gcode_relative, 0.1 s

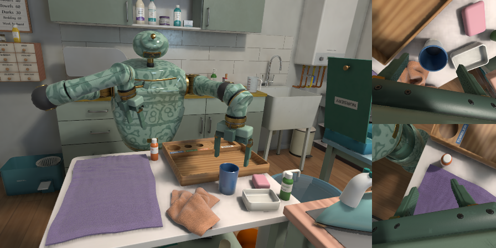R 384 -109 182, -18 23 -96, 81 59 -1, 66. L 683 174 130, -1 0 -100, 80 59 -1, 98. Base. Camera 1315 -215 495, -89 31 -32, 32 95 4

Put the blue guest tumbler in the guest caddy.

G4 P0
